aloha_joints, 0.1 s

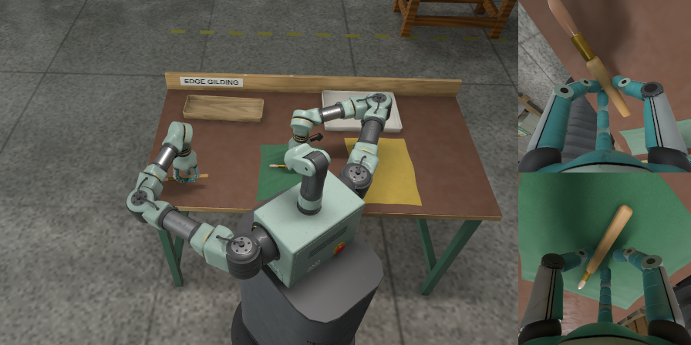R joints 96 64 -101 131 -123 101 78, 369 -289 37, 0 0 -100, -74 67 0, 31, tips 0 -26 147, 18 13 146, -18 13 145. L joints 84 25 -76 88 -140 126 -14, 544 117 78, 0 0 -100, 85 -52 0, 14, tips 0 21 147, 10 -8 143, -8 -8 144. Torso joints 267. Base. Camera -447 547 1360, 51 -40 -77, -61 -79 1
[1.475, 0.437, -1.333, 1.536, -2.445, 2.192, -0.239, 0.10, 0.000, 0.021, 0.147, 0.010, -0.008, 0.143, -0.008, -0.008, 0.144, 1.681, 1.111, -1.770, 2.282, -2.144, 1.755, 1.357, 0.22, 0.000, -0.026, 0.147, 0.018, 0.013, 0.146, -0.018, 0.013, 0.145, 0.267, 0.000, 0.000, 0.000]

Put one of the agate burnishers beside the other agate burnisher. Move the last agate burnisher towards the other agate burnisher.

[1.475, 0.437, -1.333, 1.536, -2.445, 2.192, -0.239, 0.00, 0.000, 0.011, 0.142, 0.007, -0.003, 0.141, -0.006, -0.001, 0.142, 1.754, 1.113, -1.739, 2.282, -2.089, 1.828, 1.316, 0.23, 0.000, -0.025, 0.147, 0.021, 0.013, 0.146, -0.020, 0.013, 0.146, 0.267, 0.000, 0.000, 0.000]
